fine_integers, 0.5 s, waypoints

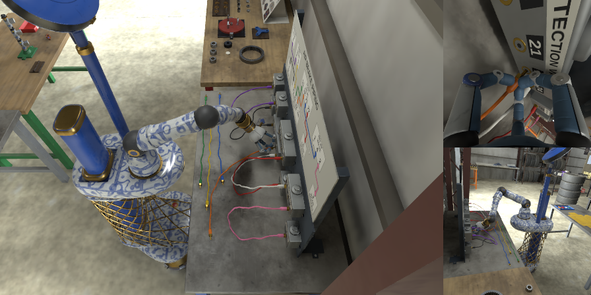R 662 153 71, 68 -31 -66, 32 -69 65, 9, tips 0 -13 132, 9 5 128, -10 10 133. Base. Camera 475 -745 1305, -4 59 -81, 100 3 -3
66155,15342,7079,23240,7565,8137,916,0,-1339,13237,921,511,12798,-987,967,13315,0,0,0

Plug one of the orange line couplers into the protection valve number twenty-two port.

66559,15715,7441,22937,7793,8791,98,0,-806,12930,710,419,12708,-465,376,12869,-8,-1,2
